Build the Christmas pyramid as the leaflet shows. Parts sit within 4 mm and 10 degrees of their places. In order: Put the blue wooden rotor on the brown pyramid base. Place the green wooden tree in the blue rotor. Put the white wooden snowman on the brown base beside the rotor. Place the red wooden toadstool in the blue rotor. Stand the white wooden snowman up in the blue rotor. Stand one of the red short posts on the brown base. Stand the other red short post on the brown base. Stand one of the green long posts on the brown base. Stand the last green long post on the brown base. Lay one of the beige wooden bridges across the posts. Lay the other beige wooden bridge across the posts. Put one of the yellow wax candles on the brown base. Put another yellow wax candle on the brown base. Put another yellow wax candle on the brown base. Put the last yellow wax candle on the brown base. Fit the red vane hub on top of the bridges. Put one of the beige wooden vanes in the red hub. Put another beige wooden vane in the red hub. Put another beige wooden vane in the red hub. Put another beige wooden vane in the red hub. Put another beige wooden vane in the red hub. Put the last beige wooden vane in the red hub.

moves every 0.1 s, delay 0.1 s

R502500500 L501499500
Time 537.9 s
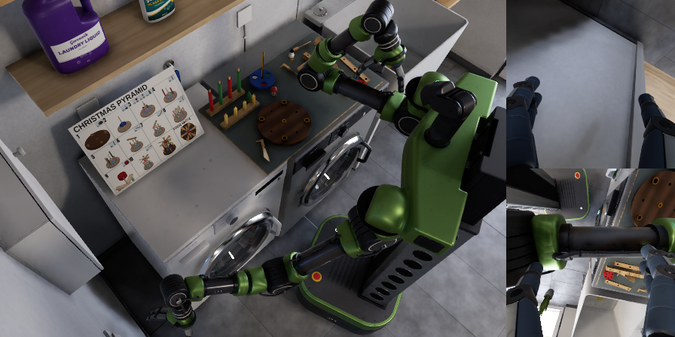C559 R606751485500600500410500544126t500425646i512574647m488574647e560773512 L438863309455588484582533453126t500575645i512426647m488426647e528835347

R502497500 L501496500
R502491500e500493500 L501489500e499490500
R501481501e500483500 L501480500e499481500
R501472501e500474500 L501470500e499473500
R502467501e500469500 L501465500e498470500
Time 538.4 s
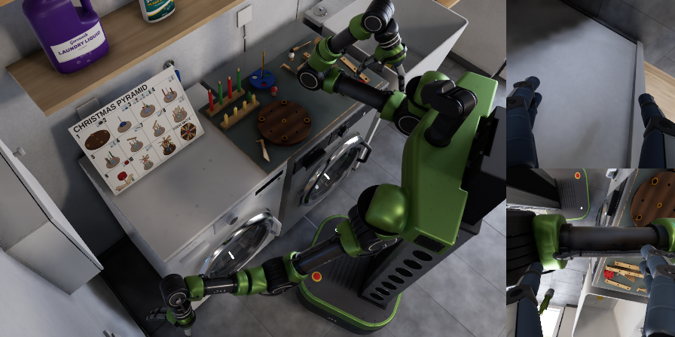C559 R606749485500600500410500544126t500425646i512574647m488574647e560770512 L438861309455588484582533453126t500575645i512426647m488426647e528833347

R502467500e500469500 L501466500e498470500
R502470500e500472500 L501469501e499471500
R501472500e500474500 L501471501e500471501
R501476501e500478499 L501475501e501472501
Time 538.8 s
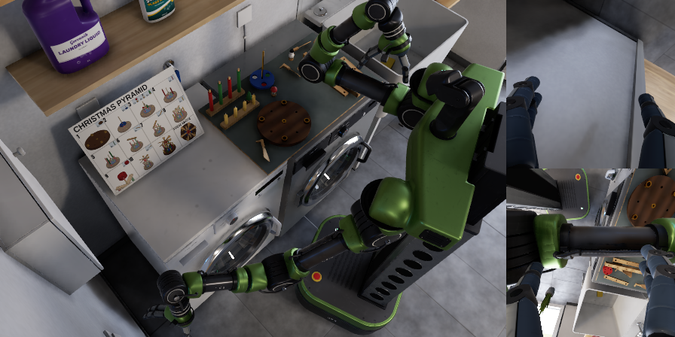C559 R607739485500600500410500544126t500425646i512574647m488574647e560761512 L438851309455588484582533453126t500575645i512426647m488426647e528824347

R502483501e500485500 L502482500e501478501
hold
hold
hold
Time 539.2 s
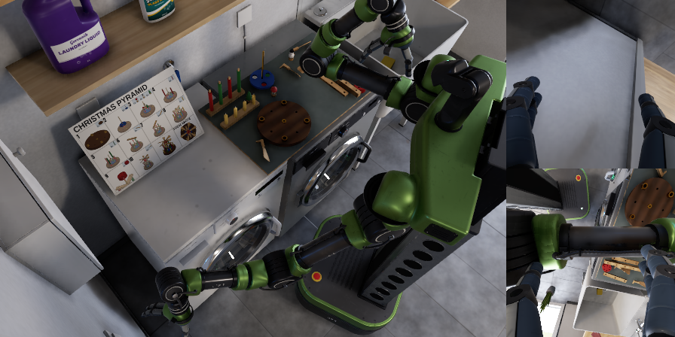C559 R607733485500600500410500544126t500425646i512574647m488574647e560755512 L438845309455588484582533453126t500575645i512426647m488426647e528817347

R501499500
hold
hold
R500493502497501495500
R498487505495501490500
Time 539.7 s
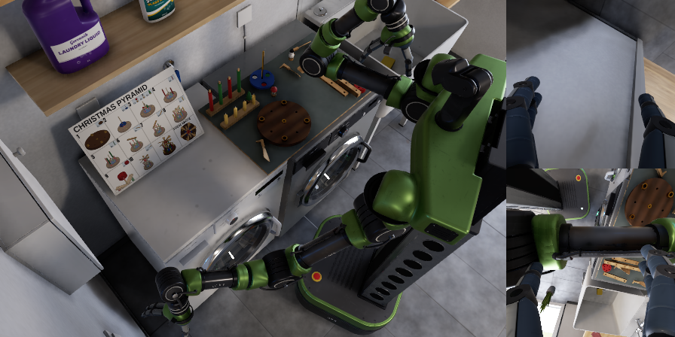C559 R606733485500600500410500544126t500425646i512574647m488574647e560754512 L438845309455588484582533453126t500575645i512426647m488426647e528817347

R495480508492502484500
R493476510490502481500
R491475511489502479500
R490475511490502479500
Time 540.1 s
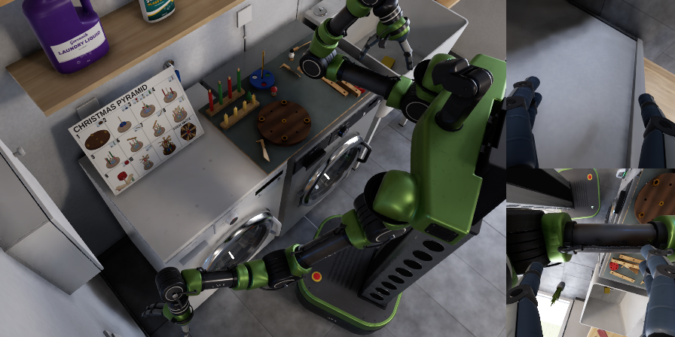C559 R605727486516598492413518545126t500425646i512574647m488574647e560758512 L438845309455588484582533453126t500575645i512426647m488426647e528817347

R491480510492501483500
R493485508494501487500
R496491506496501492500
hold
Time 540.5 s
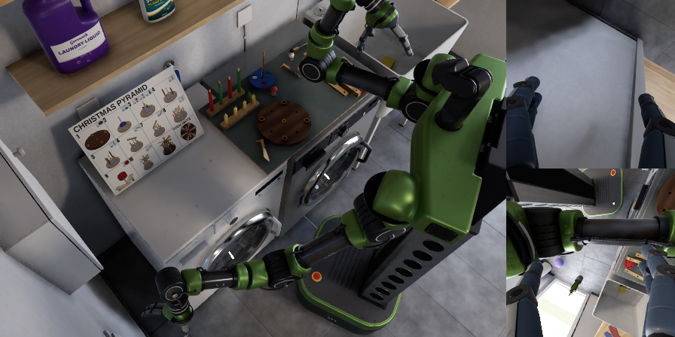C559 R602721489534593483418538544126t500425646i512574647m488574647e560761512 L438845309455588484582533453126t500575645i512426647m488426647e528817347

hold
hold
L501499501
hold
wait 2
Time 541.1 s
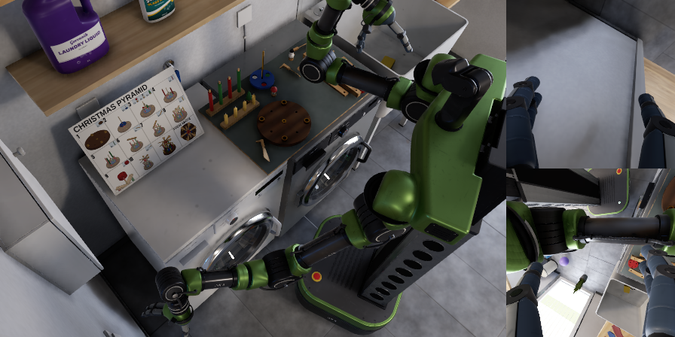C559 R602720490536592482420540544126t500425646i512574647m488574647e561761512 L438845309455588484582533453126t500575645i512426647m488426647e528817347

R503499500
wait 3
R503500501
hold
hold
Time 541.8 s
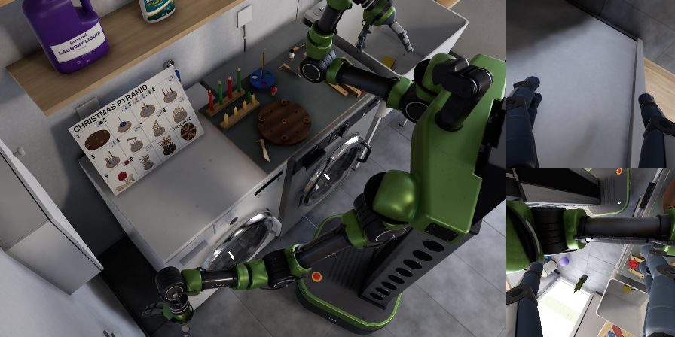C559 R602720490536592482420540544126t500425646i512574647m488574647e561761512 L438845309455588484582533453126t500575645i512426647m488426647e528817347

hold
R502498500 L501497500
R501495500e500496499 L501494500e499494500
R501489500e500491499 L501488500e499488500
R502483500e500484499 L501482500e499481500
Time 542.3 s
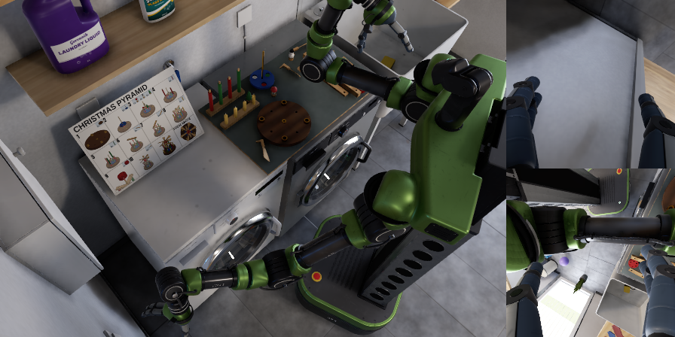C559 R602719490536592482420540544126t500425646i512574647m488574647e561760512 L438844309455588484582533453126t500575645i512426647m488426647e528816347

R502477500e500478499 L501475500e499476500
R502470501e500472500 L501469500e498472500
R502466501e499467500 L501464500e498470500
R502466501e499468500 L502465500e498470500
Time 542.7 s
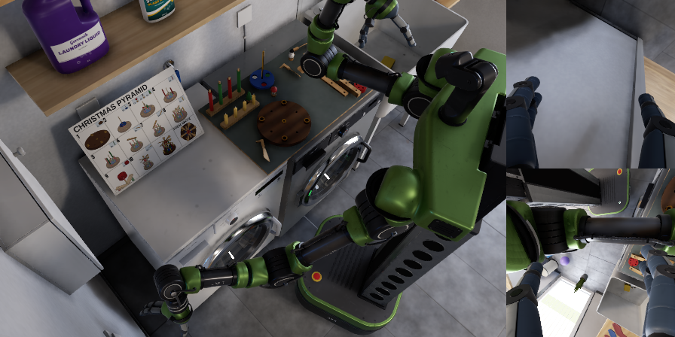C559 R602714489536592482420540544126t500425646i512574647m488574647e561755512 L438838309455588484582533453126t500575645i512426647m488426647e528810347

R502469500e500470500 L502468501e499470500
R502470500e500472499 L502470501e499470501
R502470500e500472499 L501470501e499470501
R502471501e500473499 L501470500e499470501
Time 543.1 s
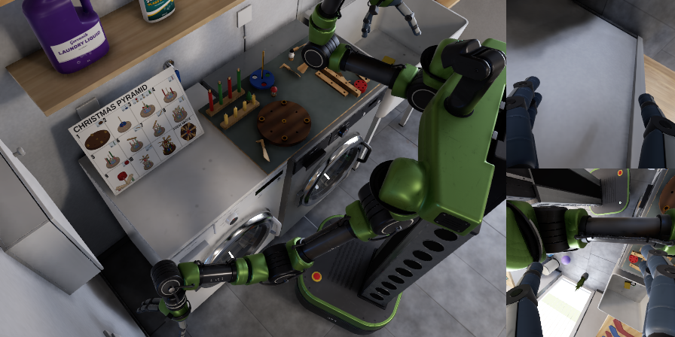C559 R602702490536592482420540544126t500425646i512574647m488574647e560742513 L438827309455588484582533453126t500575645i512426647m488426647e528799347

R502471501e500472499 L501469500e499470500
R502472501e500473499 L501470500e499470500
R502471500e500472499 L502469500e499470500
R502472500e500473499 L502471500e500470501
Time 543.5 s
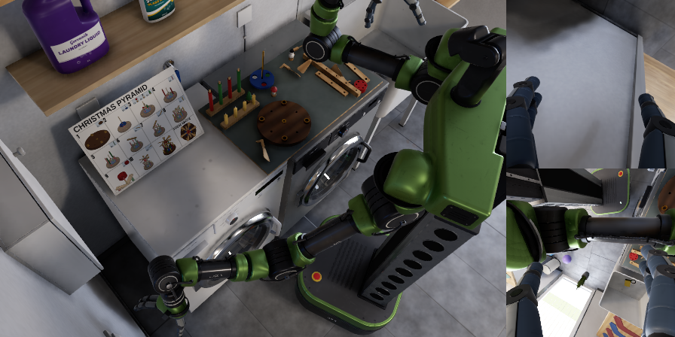C559 R602693490536592482420540544126t500425646i512574647m488574647e560733513 L438818309455588484582533453126t500575645i512426647m488426647e528790347

R502470500e500472499 L502470500e500469501
R502469501e500470499 L501468501e499468501
R502468501e500470500 L501467501e499468501
R502469501e500471500 L501468501e499469501
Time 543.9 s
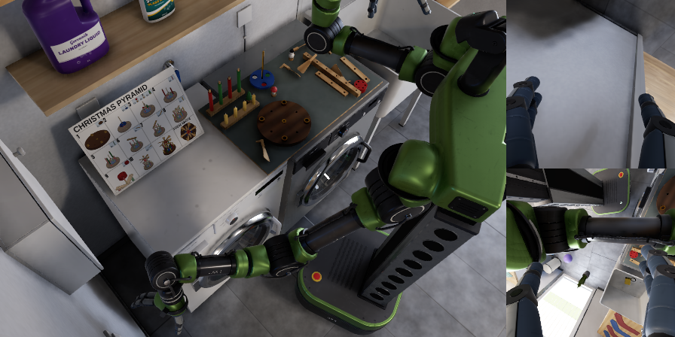C559 R602684490536592482420540544126t500425646i512574647m488574647e560724513 L438809309455588484582533453126t500575645i512426647m488426647e528781347

R502471500e500472499 L501470500e499470500
R502471500e500473499 L501470500e499470500
R502471500e500472499 L502470500e499470500
R502471501e500473499 L502469500e499470501
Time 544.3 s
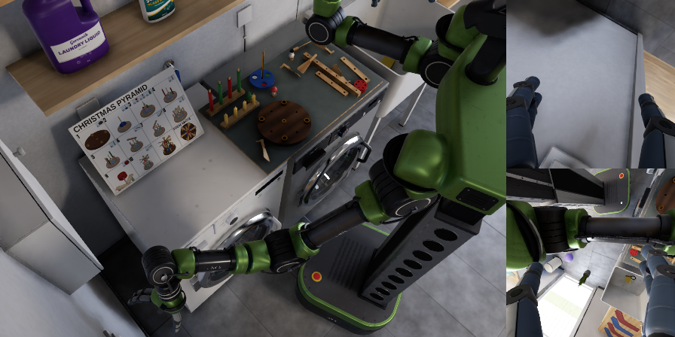C559 R602675490536592482420540544126t500425646i512574647m488574647e560715513 L438800309455588484582533453126t500575645i512426647m488426647e528772347

R502471501e500473499 L502470500e499470501
R502474501e500475499 L502472501e500471501
R502478500e501480499 L501477501e500472501
R502484500 L501483501e500479501
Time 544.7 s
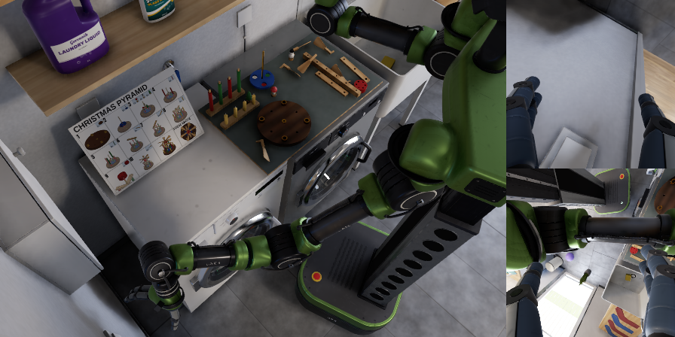C559 R602667490536592482420540544126t500425646i512574647m488574647e561707513 L438792309455588484582533453126t500575645i512426647m488426647e528763347

hold
hold
hold
hold
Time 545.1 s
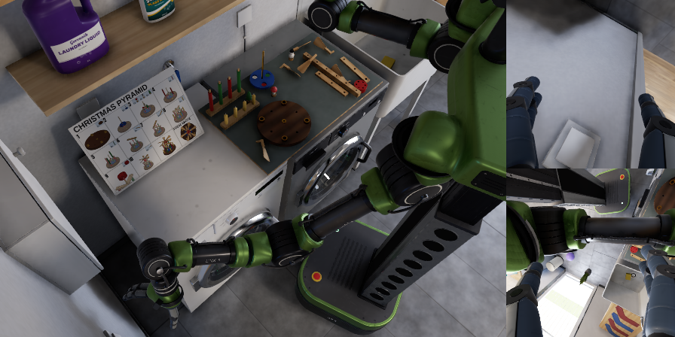C559 R602664489536592482420540544126t500425646i512574647m488574647e561705512 L438789309455588484582533453126t500575645i512426647m488426647e528761347

R503499501499500498500 L501498503500500501500
R504498501498500495500 L501500507501500502500
R506497501497500489500 L501503514502500505500
R507495501495501483500 L500505522504500507500
R507493502493501476500 L500508532506500509500
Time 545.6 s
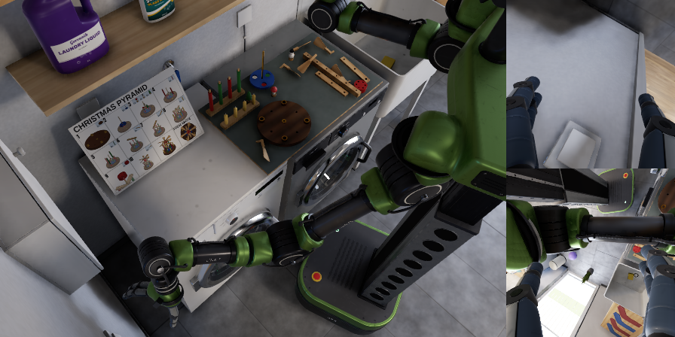C559 R603663489540590481422544544126t500425646i512574647m488574647e561706512 L437789311454587485581535453126t500575645i512426647m488426647e529761348

R507490504491501469500 L501510541508500511500
R505487506490500465500 L503510547509500513500
R502484508490498462500 L505510550510499514500
R498482511490497461500 L507508552512499514500
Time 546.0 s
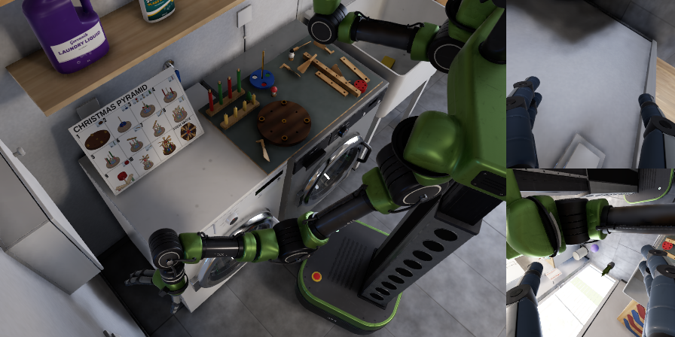C559 R605660490567569473442571539126t500425646i512574647m488574647e563721509 L437793324443582491576548456126t500575645i512426647m488426647e536768353

R493482513491496460500 L510506552513498513500
R488482515491495460500 L512504552514498512500
R483483517491493460500 L514502552514498512500
R478485520490492460500 L516500551515498511500
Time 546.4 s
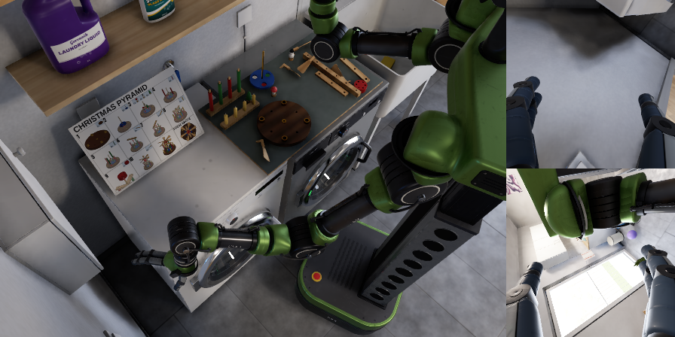C559 R603654493588538471470590531126t500425646i512574647m488574647e566733505 L438794338433574499570562464126t500575645i512426647m488426647e543773356

R474487522490490460500 L518499551516498510500
R470491523490489461500 L520496550517497509500
R466494524490488462500 L522495549518496508500
R463499524490487462500 L524493548519496507500
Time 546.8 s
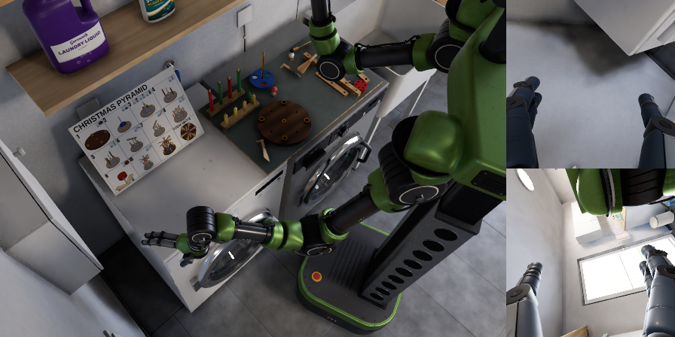C559 R596649500598496479509597521126t500425646i512574647m488574647e573747499 L442794354425566508563574476126t500575645i512426647m488426647e553778360

R460504525489485463500 L526491547520495506500
R457510525489484463500 L527489545521495505500
R455515524488483464500 L528488544521495503500
R454521522488482465500 L528487541522495501500
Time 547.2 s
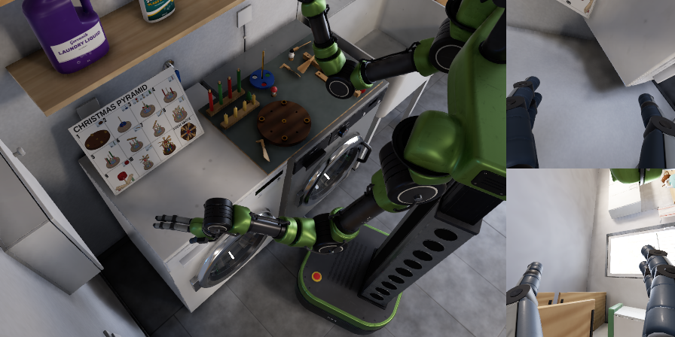C559 R583648507590457495544589515126t500425646i512574647m488574647e582761492 L449792369420558516558581495126t500575645i512426647m488426647e562782363

R454527521487481466500 L529487540522494499500
R454533519486480466500 L529486537522494497500
R455538517485479467500 L529486535521494496500
R456543514484479468500 L529486533521495494500
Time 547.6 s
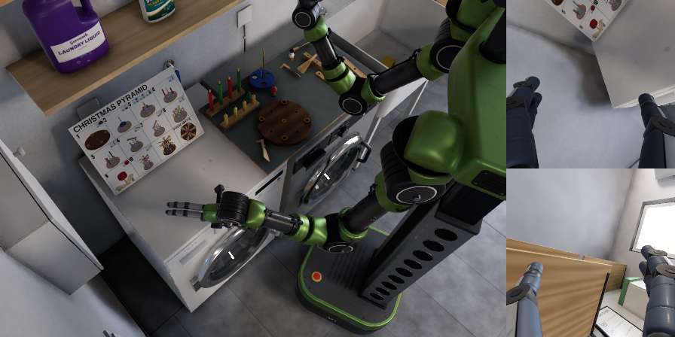C559 R566656515563425521573566517126t500425646i512574647m488574647e599775481 L458788383418553524557579521126t500575645i512426647m488426647e571784364

R457548511483479469500 L529486532520495493500
R459552509482479469500 L528486530520495492500
R461556506481478470500 L528486529519496490500
R464560503480478471500 L529486527519496488500
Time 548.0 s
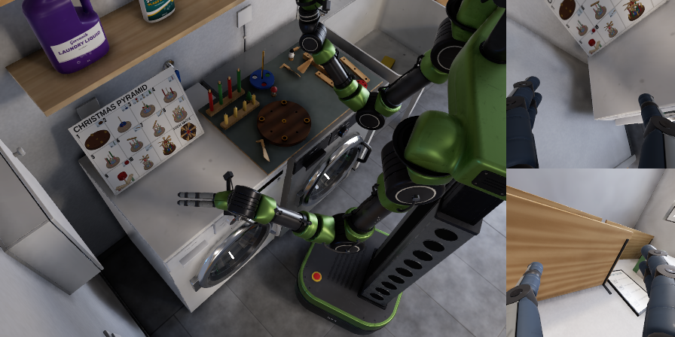C559 R553668519533416543586546524126t500425646i512574647m488574647e610780474 L466784392420552529560571538126t500575645i512426647m488426647e575785364

R467563501479479471500 L529486526518496487500
R470566499478480472500 L529486524517497486500
R473568497477480472500 L529487523516497485500
R477571495476481472500 L530487522515498484500
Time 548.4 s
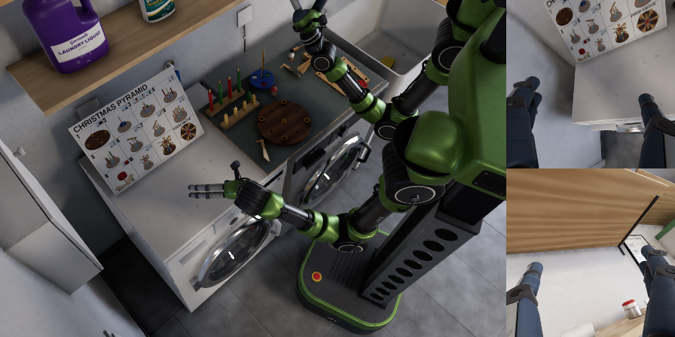C559 R541687520495423563590524537126t500425646i512574647m488574647e626785467 L474780400425556536566554553126t500575645i512426647m488426647e577785364

R480572493474482473500 L530487521515499483500
R483573492473484473500 L531487520514500482500
R486574492472485473500 L531487519513500482500
R489574491471486474500 L532487517511501481500
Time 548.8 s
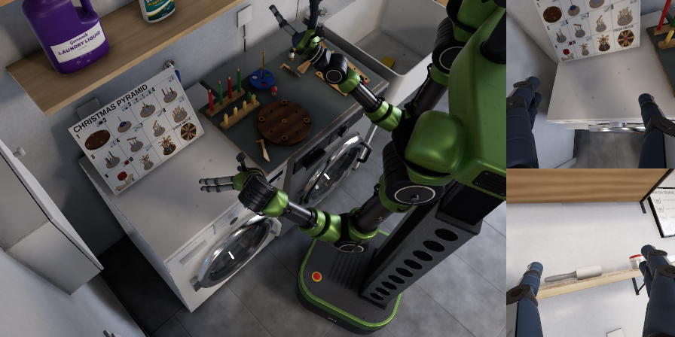C559 R533710519462447576586510550126t500425646i512574647m488574647e640786462 L483776407434561544572533562126t500575645i512426647m488426647e578785365

R492574490470488474500 L532487515509501481500
R496572489469490474500 L529488513507502483500
R500570488468492474500 L526490510506502485500
R505567487468493474500 L519493508504502489500
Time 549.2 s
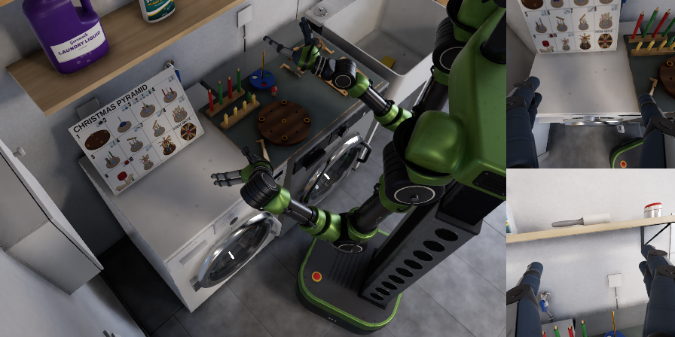C559 R529736516440490579579503561126t500425646i512574647m488574647e648785460 L493773413449568552577509564126t500575645i512426647m488426647e577785365

R509565485468495474500 L514495505503501493500
R513560484468497474500 L509497503502501496500
R516555484469499475500 L505498501
R518546485473501477500
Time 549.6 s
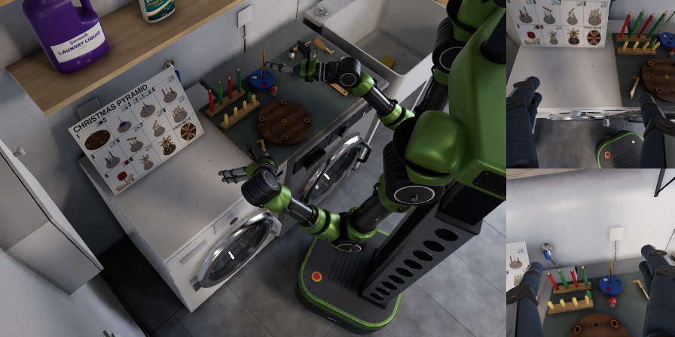C559 R531755512438528573577502564126t500425646i512574647m488574647e648785459 L498771415455570555578501563126t500575645i512426647m488426647e577785365

R519536487478501480500
R516525489484501485500
R512516492489501490500
R507509495493501494500
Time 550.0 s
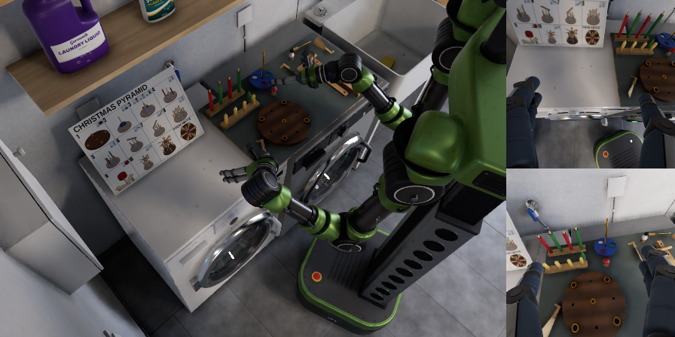C559 R536768508448558563577501563126t500425646i512574647m488574647e645786460 L498771415456571555578500563126t500575645i512426647m488426647e577785365

hold
hold
hold
hold
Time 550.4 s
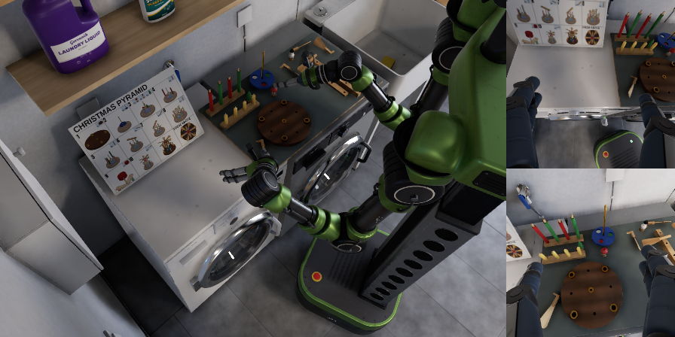C559 R538771506452564560578500563126t500425646i512574647m488574647e644786461 L498771415456570555578500562126t500575645i512426647m488426647e577785365

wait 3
L502498499
hold
hold
R501499499
hold
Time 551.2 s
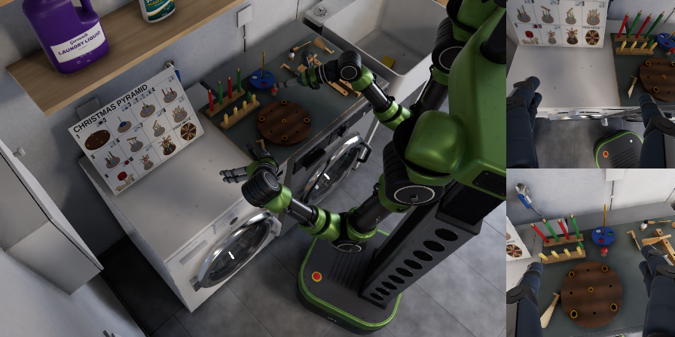C559 R538771506452564560578500563126t500425646i512574647m488574647e644786461 L498771415455570555578500563126t500575645i512426647m488426647e577785365

hold
B500500499
B501497491
B503492475
R501500501 B506485457
B508481443
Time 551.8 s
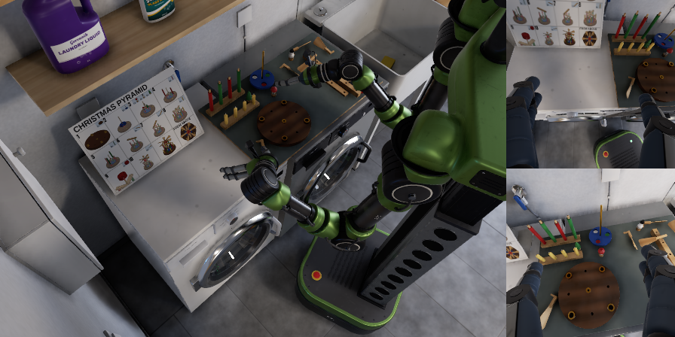C559 R542770511455564562581500559126t500425646i512574647m488574647e648786463 L499771422458570558581500559126t500575645i512426647m488426647e574785372

B509478435
B508477432
L502499499 B508478435
B507481444
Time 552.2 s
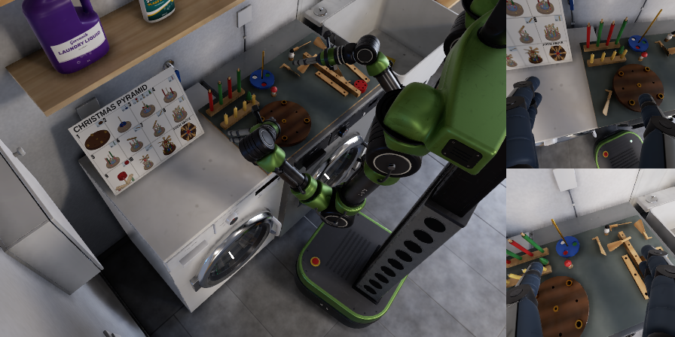C559 R562771535465564568589500545126t500425646i512574647m488574647e657786468 L504771453468571563589500545126t500575645i512426647m488426647e571785388

B505486458
B503492475
hold
hold
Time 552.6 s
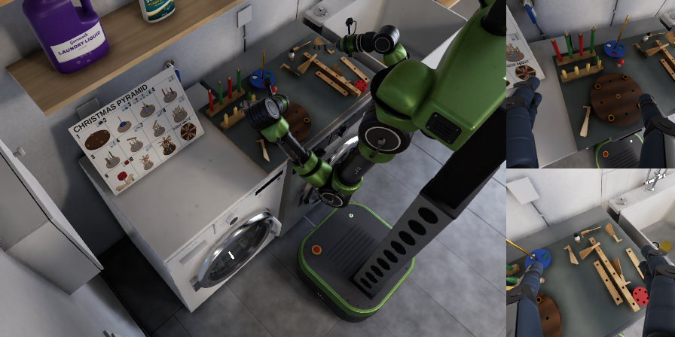C559 R582771550474564572594501533126t500425646i512574647m488574647e666786471 L514771477476571567594501533126t500575645i512426647m488426647e571785403

hold
hold
hold
hold
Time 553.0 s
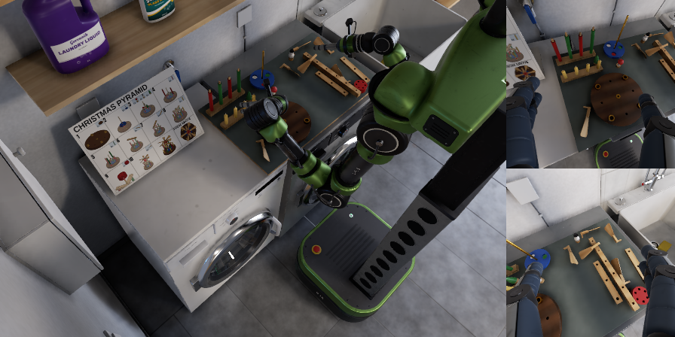C559 R580771548474564572594500533126t500425646i512574647m488574647e666786471 L513771475476570567594500533126t500575645i512426647m488426647e570785403

R495503504497501500500t500502501i500498501m500498501 L493501502500497500500
R486508507494503500500t500511504i500491503m500491503 L482503502500492500500
R472515513487507500500t500504501i500497501m500497501 L465506505500484500500
R460521518480510500500t500513504i500490503m500490503 L452509507500477500500
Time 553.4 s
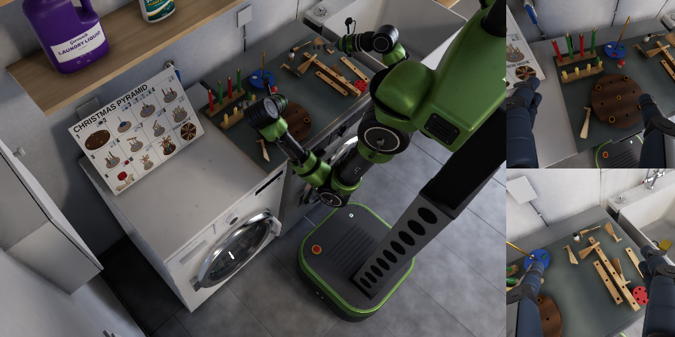C559 R579772550475566571595501532126t500428647i512572648m488572648e664786472 L511771476475570566594500535126t500575645i512426647m488426647e570785403

R451527522474514499500t500522504i500483504m500483504 L445510510500472500500
R445532524469516499500t500498499i500502499m500502499 L444511510500471500500
R441534523467518499500t500502500i500498500m500498500 L453508508500476500500
R439536522466519499500t500487496i500510497m500510497 L464506505500483501500
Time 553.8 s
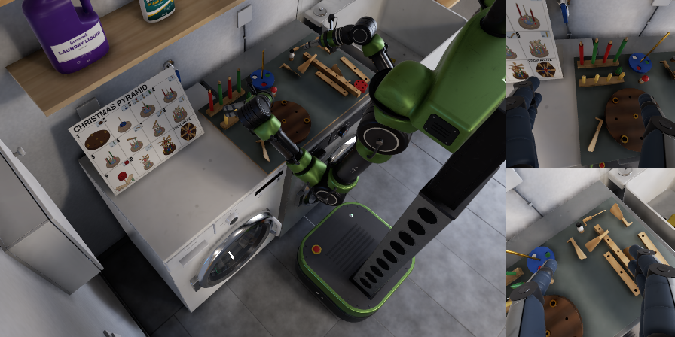C559 R566780555484581556598506519098t500444651i512559651m488559651e648784484 L495774478459571558582500558126t500575645i512426647m488426647e567784404

R437537520466520500500t500502500i500499500m500499500 L478503502500490501500
R436538519466520501500t500490496i500508497m500508497
R436539517467521503500t500499499i500501499m500501499
R436540515468521504500t500492497i500505497m500505497
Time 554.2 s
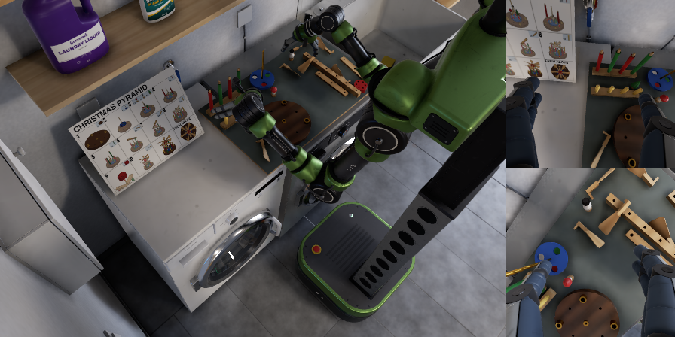C559 R546792561494596526600507496112t500436648i512565649m488565649e629776499 L486776479451571551572500569126t500575645i512426647m488426647e565784406

R438541513468522505500
R441542510468522506500i500503499m500503499
R450542505470521506500
R461540501474518506500
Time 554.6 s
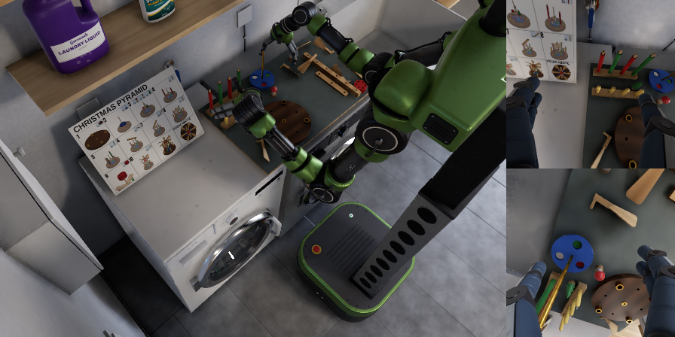C559 R527805564494600492596504472124t500429646i512570647m488570647e615764511 L485776479451571551572500570126t500575645i512426647m488426647e565784406

R475535496482513505500
R487528494
R495518495
hold
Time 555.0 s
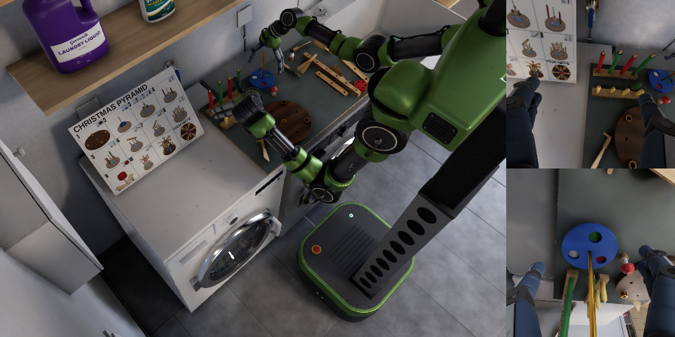C559 R516817563486595471590499456125t500429646i512571647m488571647e607754518 L485776479451571551572500570126t500575645i512426647m488426647e565784406

hold
R501501499
hold
hold
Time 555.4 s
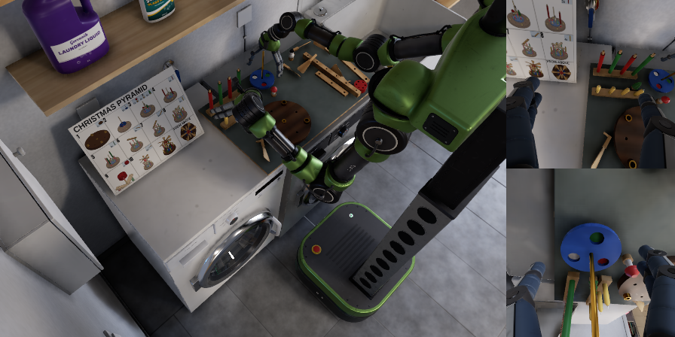C559 R515819563485594471590500456125t500429646i512571647m488571647e606754518 L485776479451571551572500570126t500575645i512426647m488426647e565784406

R501506498
R500513496
R499520494
R498523492
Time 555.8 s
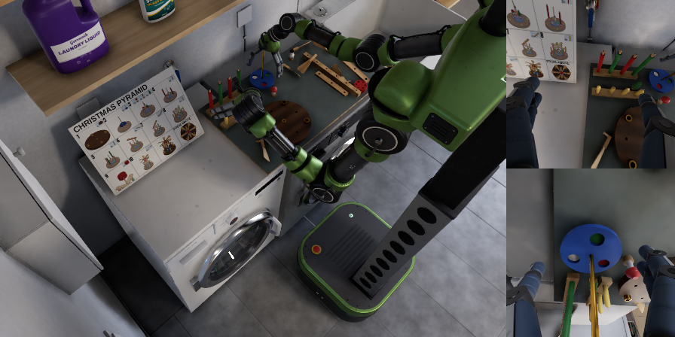C559 R515821563485594471590500456125t500429646i512571647m488571647e606753518 L485776479451571551572500570126t500575645i512426647m488426647e565784406

R498523492
R498520493
R499513495
R500507497
